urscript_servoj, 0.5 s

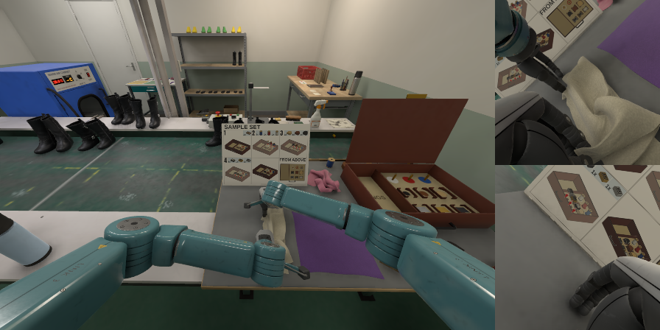R joints 64 17 -82 74 29 -64 68, 578 -67 15, 0 0 -100, 100 0 0, 47, tips 15 14 124, 21 76 125, 4 77 125. L joints 63 4 -98 101 21 -93 99, 385 -56 22, 0 0 -100, -100 0 0, 0, tips 15 -42 123, 21 -56 125, 4 -56 124. Torso joints 381. Base. Head 0 37. Camera 131 0 581, 80 0 -60, 0 -100 0
servoj([1.1226, 0.2887, -1.4303, 1.2889, 0.4978, -1.1133, 1.1905]) # right
rq_move(130) # right
set_thumb([0.015, 0.014, 0.124]) # right
set_index([0.021, 0.076, 0.125]) # right
set_middle([0.004, 0.077, 0.125]) # right
servoj([1.0932, 0.0777, -1.7058, 1.7594, 0.3597, -1.6283, 1.7339]) # left
rq_move(255) # left
set_thumb([0.015, -0.042, 0.123]) # left
set_index([0.021, -0.056, 0.125]) # left
set_middle([0.004, -0.056, 0.124]) # left
set_torso([0.381])
set_base([0.000, 0.000, 0.0000])
set_head([0.0015, 0.6486])

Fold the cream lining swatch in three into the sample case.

servoj([1.1309, 0.2572, -1.4233, 1.2108, 0.5125, -1.0788, 1.1569]) # right
rq_move(166) # right
set_thumb([0.016, 0.020, 0.125]) # right
set_index([0.022, 0.077, 0.125]) # right
set_middle([0.004, 0.076, 0.125]) # right
servoj([1.0937, 0.0778, -1.7050, 1.7580, 0.3609, -1.6270, 1.7327]) # left
set_thumb([0.016, -0.049, 0.120]) # left
set_index([0.021, -0.049, 0.122]) # left
set_middle([0.004, -0.056, 0.123]) # left
set_head([0.0029, 0.6482])
